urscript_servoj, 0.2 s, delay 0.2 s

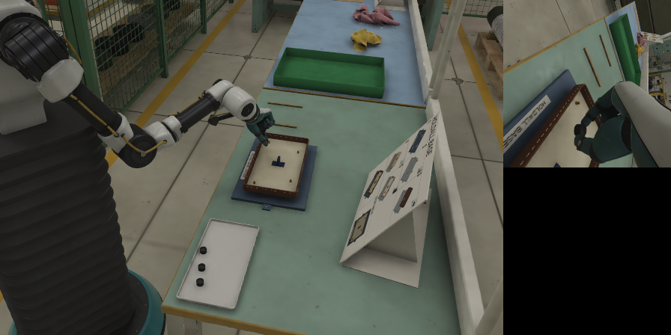R joints 26 5 83 18 -66 -58, 609 -257 885, 33 -31 -89, 68 73 0, 5, tips 15 32 124, 15 60 126, 7 44 66, -10 42 59, -22 41 53. Torso joints 403. Base. Camera -255 -1187 1687, 53 61 -58, 77 -64 3
servoj([0.4560, 0.0938, 1.4488, 0.3075, -1.1467, -1.0078])
rq_move(242)
set_thumb([0.015, 0.032, 0.124])
set_index([0.015, 0.060, 0.126])
set_middle([0.007, 0.044, 0.066])
set_ring([-0.010, 0.042, 0.059])
set_little([-0.022, 0.041, 0.053])
set_torso([0.403])
set_base([0.000, 0.000, 0.0000])

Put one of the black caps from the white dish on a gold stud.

servoj([0.6586, 0.0666, 1.1177, 0.4764, -1.1067, -1.3173])
rq_move(255)
set_thumb([0.015, 0.039, 0.122])
set_index([0.017, 0.053, 0.123])
set_middle([0.007, 0.044, 0.067])
set_little([-0.021, 0.041, 0.053])
set_base([0.000, 0.000, -0.0005])
